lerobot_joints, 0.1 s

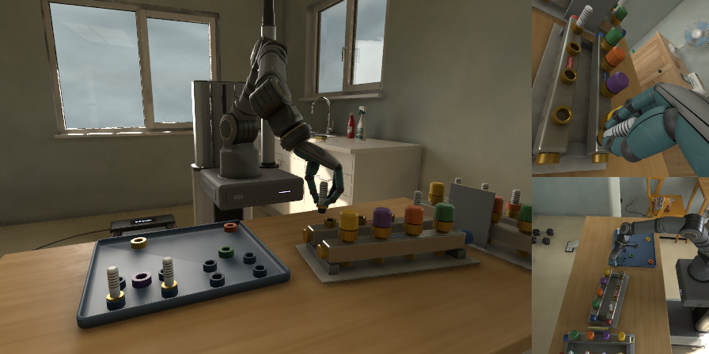R joints -19 34 -38 93 66 57 -95, 554 6 136, 0 0 -100, 70 72 -1, 7, tips 13 28 104, 20 47 105, 5 48 105. Torso joints 573. Base. Camera 1050 -328 307, -90 39 -21, 39 92 0
{"j1.pos": -19.0, "j2.pos": 33.9, "j3.pos": -38.2, "j4.pos": 93.0, "j5.pos": 66.0, "j6.pos": 56.6, "j7.pos": -94.5, "grip.pos": 9, "thumb_x.pos": 12.8, "thumb_y.pos": 27.6, "thumb_z.pos": 104.0, "index_x.pos": 19.9, "index_y.pos": 46.6, "index_z.pos": 105.3, "middle_x.pos": 5.1, "middle_y.pos": 47.9, "middle_z.pos": 105.0, "t1.pos": 572.9, "forward.pos": 0.0, "left.pos": 0.0, "turn_left.pos": 0.0}

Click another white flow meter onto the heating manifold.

{"j1.pos": -28.5, "j2.pos": 30.8, "j3.pos": -37.0, "j4.pos": 96.3, "j5.pos": 65.1, "j6.pos": 49.2, "j7.pos": -87.4, "grip.pos": 0, "thumb_x.pos": 13.8, "thumb_y.pos": 38.6, "thumb_z.pos": 101.0, "index_x.pos": 19.0, "index_y.pos": 40.6, "index_z.pos": 103.3, "middle_x.pos": 5.1, "middle_y.pos": 41.9, "middle_z.pos": 103.0, "t1.pos": 573.1, "forward.pos": 0.1, "left.pos": 0.0, "turn_left.pos": 0.0}
